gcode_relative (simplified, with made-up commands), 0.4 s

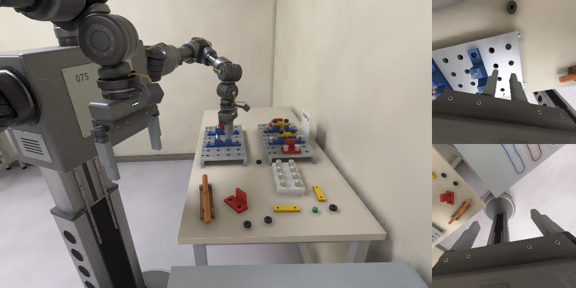R 352 -159 390, 0 0 -100, 0 -100 0, 110. L 253 523 135, 0 0 -100, -2 -100 0, 26. Camera 680 -471 611, -40 81 -43, 90 42 -6

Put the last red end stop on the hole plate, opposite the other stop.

T1 G91 G1 X0.0 Y-0.1 Z0.0
T2 G91 G1 X57.4 Y-103.1 Z-14.2 A-0.1 B0.0 C-13.0 S25.6
